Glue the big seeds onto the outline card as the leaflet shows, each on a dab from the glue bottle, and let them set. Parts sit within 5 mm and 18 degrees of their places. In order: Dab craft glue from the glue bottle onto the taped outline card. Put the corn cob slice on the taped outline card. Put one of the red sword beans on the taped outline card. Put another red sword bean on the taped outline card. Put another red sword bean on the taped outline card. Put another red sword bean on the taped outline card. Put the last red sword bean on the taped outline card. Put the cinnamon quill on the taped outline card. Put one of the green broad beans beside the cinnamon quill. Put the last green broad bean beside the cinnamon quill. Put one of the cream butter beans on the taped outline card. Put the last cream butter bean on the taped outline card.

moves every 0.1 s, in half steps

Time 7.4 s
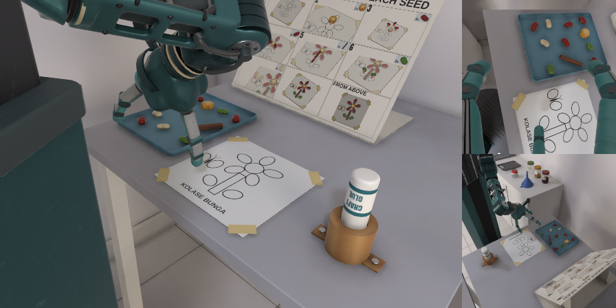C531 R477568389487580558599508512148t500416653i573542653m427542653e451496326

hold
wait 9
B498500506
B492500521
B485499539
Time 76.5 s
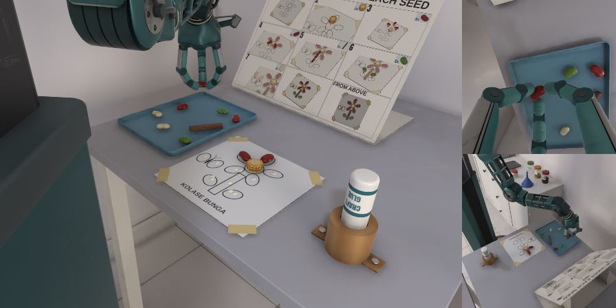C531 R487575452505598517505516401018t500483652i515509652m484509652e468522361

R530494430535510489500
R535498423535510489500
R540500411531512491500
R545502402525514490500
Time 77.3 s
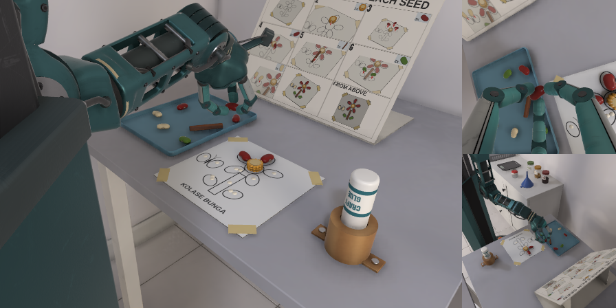C531 R504573415521588543493546411018t500483652i515509652m484509652e455531319

R549504404484516505500
R549506404479514508500
R547508404475514510500
R544510411473514512500
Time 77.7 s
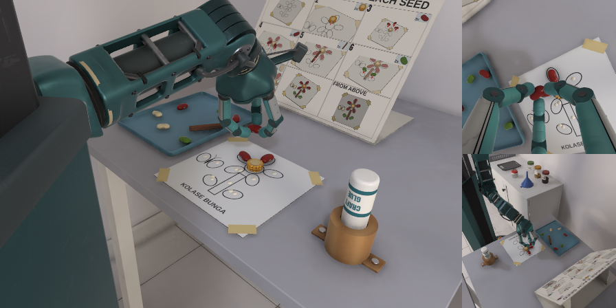C531 R514575394520593529481533408018t500483652i515509652m484509652e450530316

R536508429475512510500
R526506452481508506500i493496497m508495496
R514502475490504503500t500505498i494496498m506496497
Rt500504498i495497498m505496497
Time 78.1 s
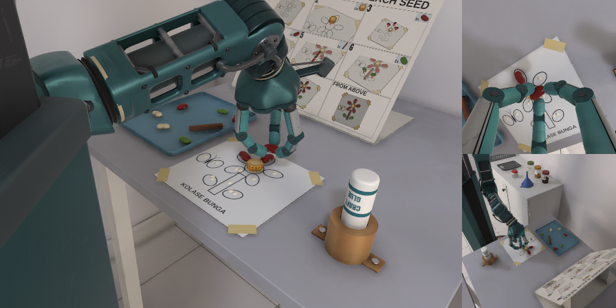C531 R519576382517597516474520406018t500483652i515509652m484509652e451530319

hold
hold
R507518507489502511500i495497498m505497498
R513536511480502522500
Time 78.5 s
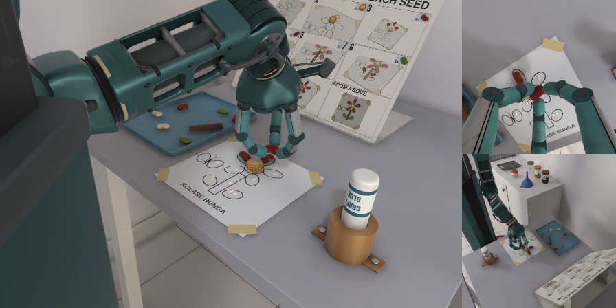C531 R520577383514598513473516405018t500483652i515509652m484509652e453531321

R513544513478500524500
R511546509482500519500t500505498i494496497m506496497
R506538505489500511500t500506497i493495496m507495496
R500524502i493495496m508495496
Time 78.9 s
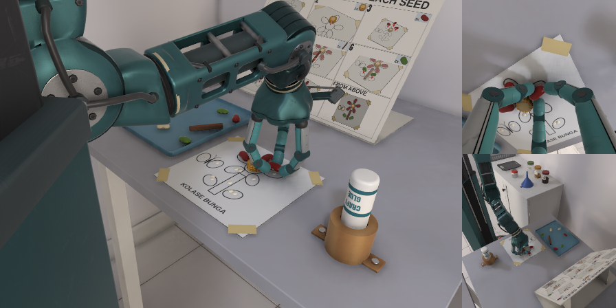C531 R522586384500600500472500404018t500483652i515509652m484509652e464531328

R498512500t500505498i494496497m506496497
Rt500504499i496497498m504497498
Ri496497498m505496498
Rt500505498i495496497m506496497
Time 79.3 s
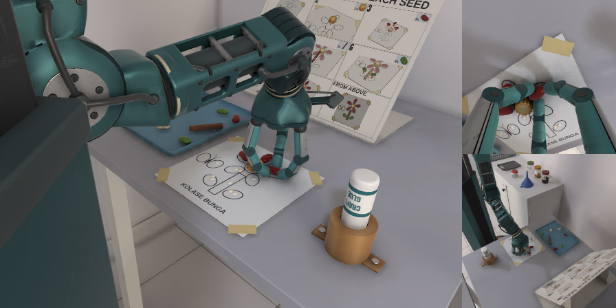C531 R522588384500600500472500404018t500483652i515509652m484509652e464531328

Rt500504499i496497498m505496498
Rt500501499i498499499m502499499
R500500500t500499500i501500500m499500500
Rt500498500i501501500m499501500
Rt500498500i502501500m498501500
Rt500497500i502501500m498501500
Rt500497500i502501500m497502500
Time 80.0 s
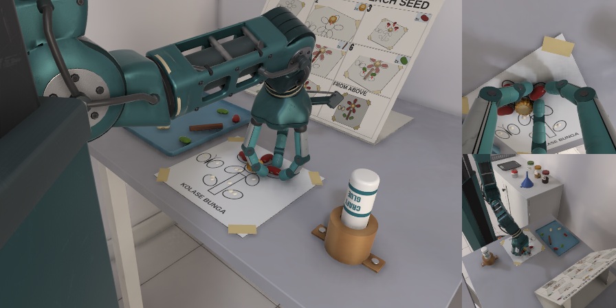C531 R522588384500600500472500404025t500479652i517510652m482511652e464531328

Rt500497500i502501500m498501500
Rt500499500
hold
R500498500
R500496500
R500492500
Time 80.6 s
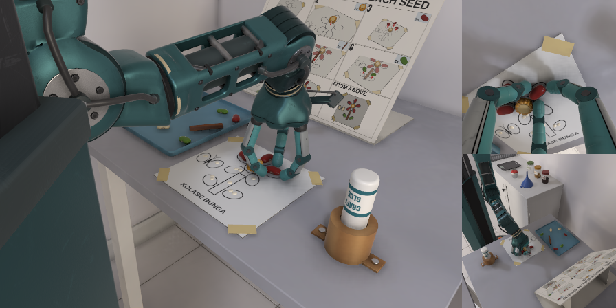C531 R522587384500600500472500404027t500478652i519511652m481511652e464531328

R500480500t500499500
R500464504502496498500i501501500
R495446512509490493500
R488440521517484485500
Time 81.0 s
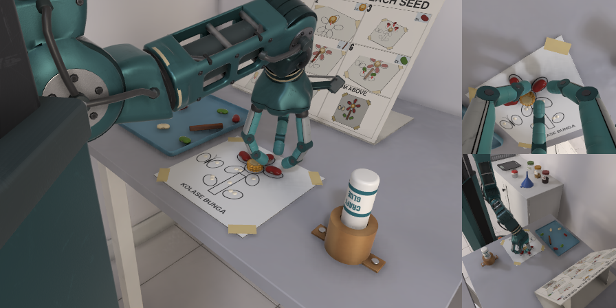C531 R521580386502600503475503403028t500477652i519511652m481511652e463531328

R486454527522480482500
R485474529522478480500
R485490531522478478500
R485498533520478478500
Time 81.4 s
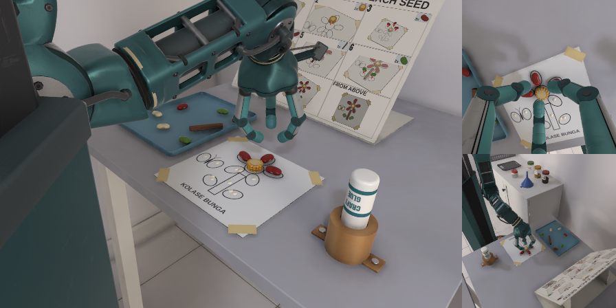C531 R519573392515597520492521403029t500477652i520511652m481511652e457531323

R483500535518476477500
R483500539516474477500
R480502542514470479500
R480502546510468481500
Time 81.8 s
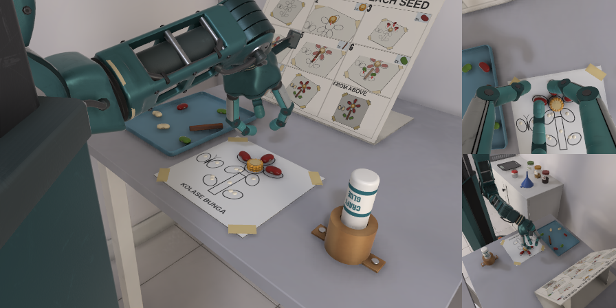C531 R515573401526590535515532406029t500477652i520511652m481511652e454531320

R480500550505466484500
R479500554499466486500
R477502556493464489500
R479502556489464493500
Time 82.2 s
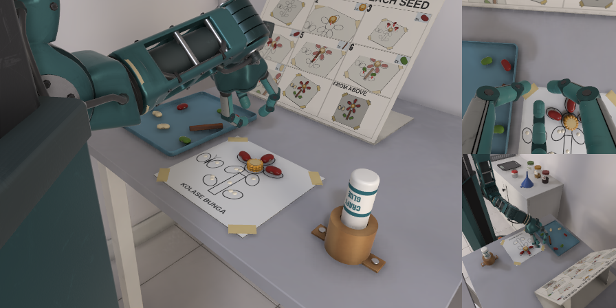C531 R510573412525588541541528413029t500477652i520511652m481511652e459531324

R481502553484466497500
R480504550480466498500
R482504551478468502500
R484506549478470504500
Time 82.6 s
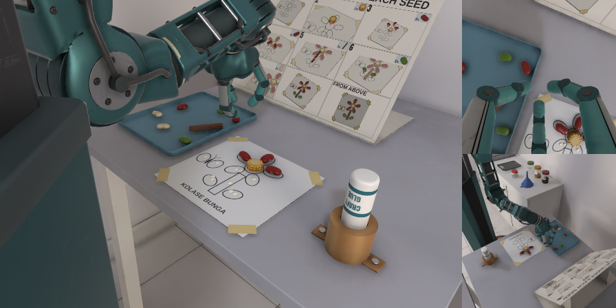C531 R506574423518592534562516423029t500477652i520511652m481511652e468529337

R484506547478470504500
R484506541480472504500
R490502525488484505500
hold
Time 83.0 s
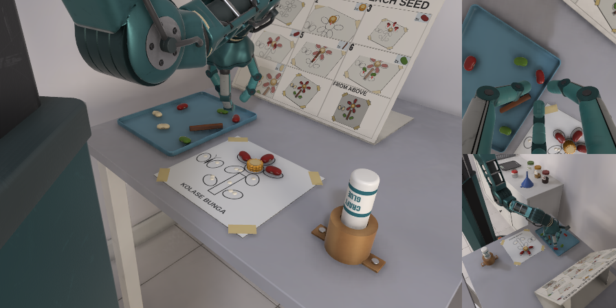C531 R503576431510597523575508434029t500477652i520511652m481511652e475525350

hold
R500498498500500500500
hold
R502502502498500500500t500499500i501500500m499501500
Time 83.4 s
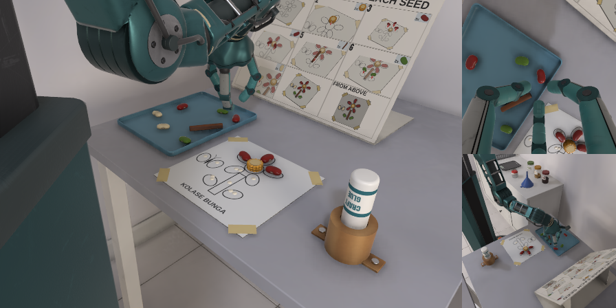C531 R503575431509597523575508434029t500477652i520511652m481511652e475525350

R505512508485502507500
R507524515473502512500
R508534519471502513500
R507540515475502512500
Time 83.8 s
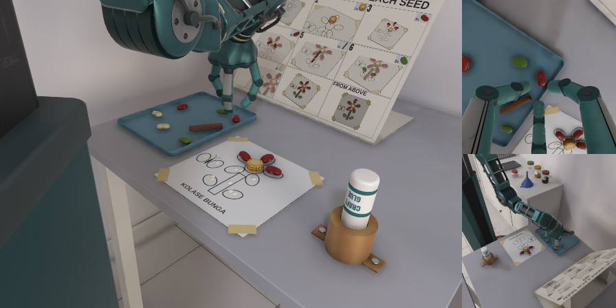C531 R504579432504599510574504433030t500476652i520512652m480512652e481520360

R503534508483502507500
R500524502
R496516498498502500500
R492510495
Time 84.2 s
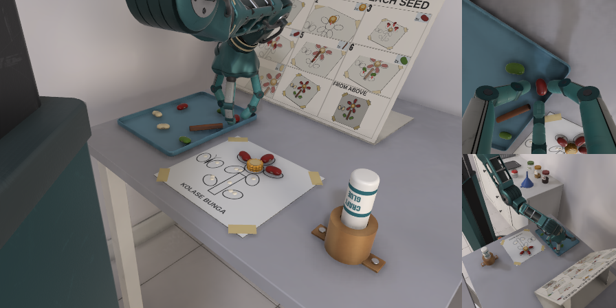C531 R504586434500600500573500431030t500476652i520512652m480512652e483515366

R490508497500500500500
R490508499
R494504499
hold
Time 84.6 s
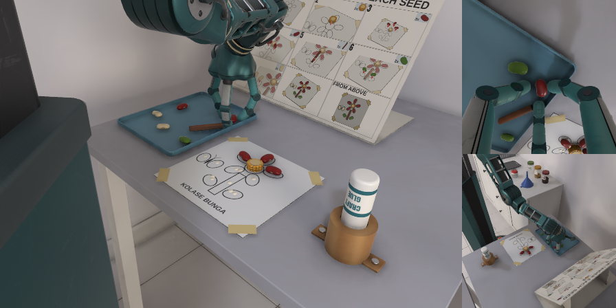C531 R502587433500600500573500431030t500477652i520512652m480512652e483516365

hold
Rt500499501i500500501
hold
hold
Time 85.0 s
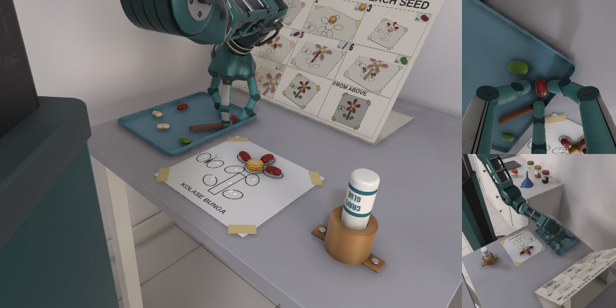C531 R502587433500600500573500431030t500477652i520512652m480512652e482516365

hold
Rt500503500i498499500m501499500
Rt500505500i496497500m503498500
Rt500505500
Rt500505500i496497500m503498500
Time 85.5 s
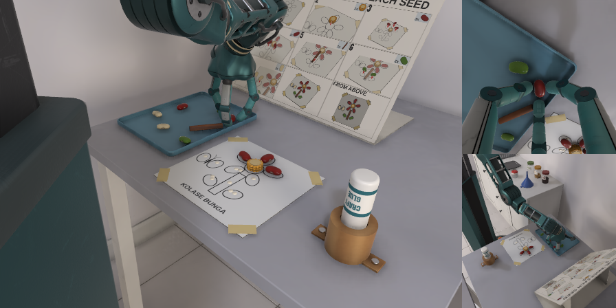C531 R502587433500600500573500431023t500481653i517510652m482510652e482516365

Rt500505500i496497500m503498500
Rt500501500i499500500m503498501
Rm504498501
Rm504498500
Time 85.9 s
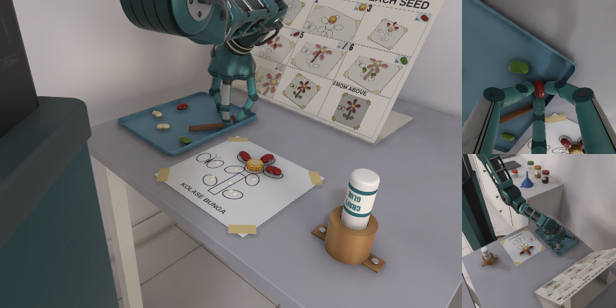C531 R502587433500600500573500431019t500482653i516509653m485508653e482516365

Rm505497500
Rt500502499i498499499m502499499
Rt500506498i493496497m505497497
Rt500508496i490494495m508496495
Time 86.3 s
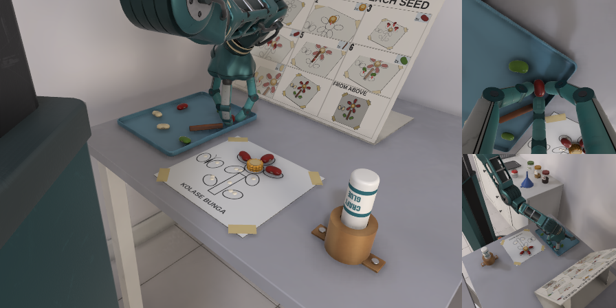C531 R502587433500600500573500431017t500483653i516509652m487507653e482516365

R500500500t500507497
R500484498502500500500i491495496
R500464496504500498500
R502444482513500493500t500504498i494496497m504498498
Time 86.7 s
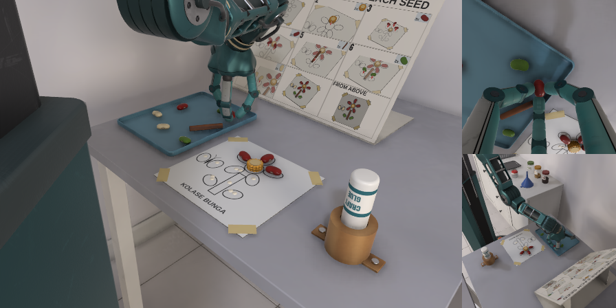C531 R502584433500600501573501431015t500484652i516509652m488507652e482518364

R503438466521502488500i493496497
R504454454529502487500t500505498i492495497m505497498
R505476448533502485500t500506498i492494496m506497497
R505492442534502483500i491494496m507496497
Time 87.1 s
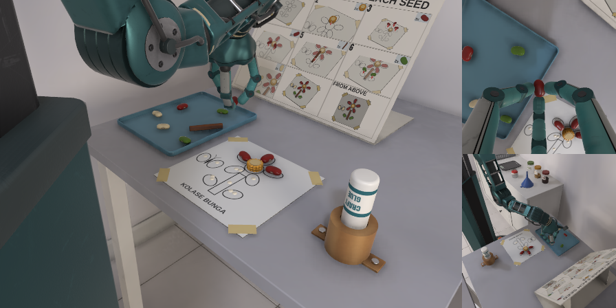C531 R503574426508598518573506431016t500483652i515509653m488507652e473526346

R508498436534504481500
R509500418530504481500t500506497i491494495
R511502401521506484500i491494495
R513502393507506491500
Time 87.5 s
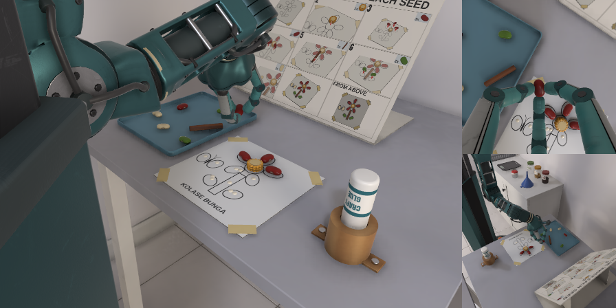C531 R505573408523589540572513431015t500484652i515509652m488507652e460531326

R515504393490506497500i492494495
R515508397477506506500
R517510401469506513500i492494496
R515510417469506515500i492494496
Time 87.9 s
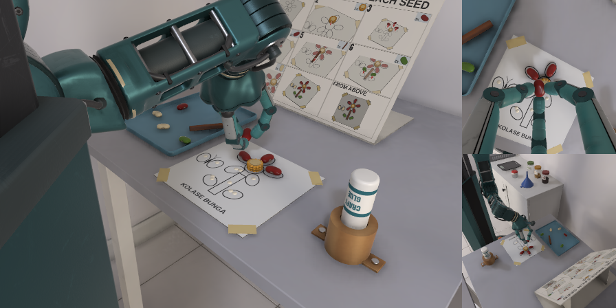C531 R508575386521593529569506428015t500484652i515509652m488507652e453531321

R511508439473506514500i492494496
R505506466483504509500i491493496
R503502488t500505498i493494496m505498497
Rt500504498i494495497m504498498
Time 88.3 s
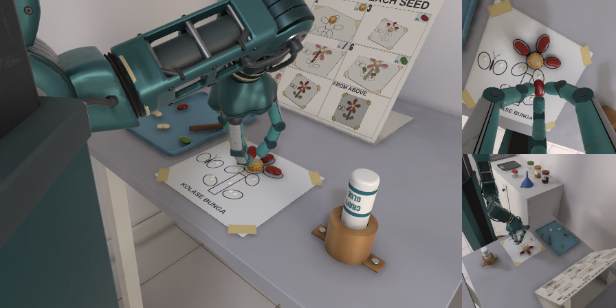C531 R510576377516597517566502425015t500484652i515509652m488507652e456531323

Ri494495497m504498498
R500504502498498502500i494495496m504498498
R506518505489498511500i494495496m504498498
R509534509478496518500i494495496m504498498
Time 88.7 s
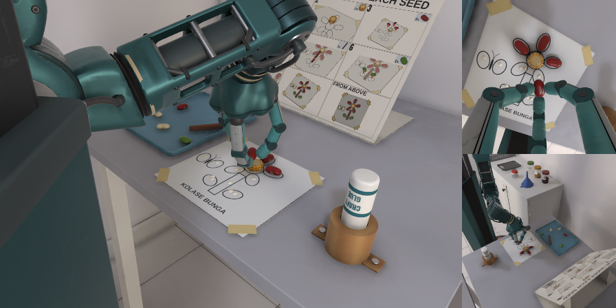C531 R510576377514598515567502426016t500483652i515509652m488507652e458531324

R509542509478494520500i494495497m504498498
R507544507482496517500t500505498i493494497
R504538502489498511500t500506498i493494497m505498498
R502526502i492493496m506497497
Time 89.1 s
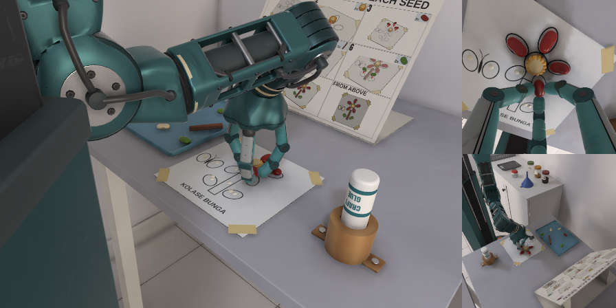C531 R511586378500600500569500428016t500483652i515509652m488507652e468530330

R500512500i491493495m507497496
R500504500500500500500t500506497i491493495m507497497
Ri492493496m506497497
Ri492493496m506497497
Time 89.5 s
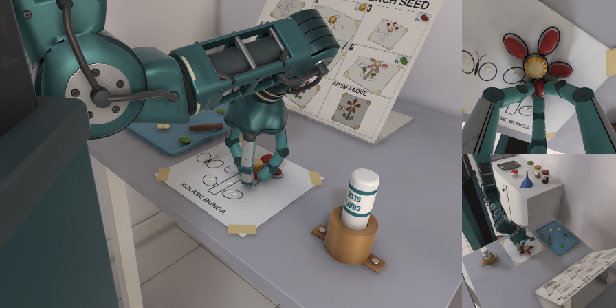C531 R511588379500600500569500428015t500484652i515509652m488507652e468530330

Rt500505498i494495497m505498498
Rt500502499i498498499m502499499
R500500500t500499500i501500500m499500500
Rt500499500i501501500m499501500
Rt500498500i502501500m498501500
